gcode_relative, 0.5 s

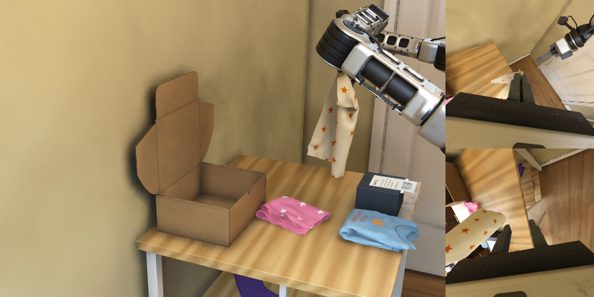R 593 -266 217, -1 42 -91, 28 -87 -40, 38. L 505 -85 357, 59 -40 -70, -45 -88 12, 2. Base. Camera -257 1237 652, 64 -69 -34, -74 -68 0

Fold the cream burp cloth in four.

T1 G91 G1 X6.8 Y-32.4 Z-46.6 A-12.6 B-2.5 C0.7 S37.5
T2 G91 G1 X8.5 Y-50.2 Z-11.0 A1.9 B0.5 C-14.2 S1.7
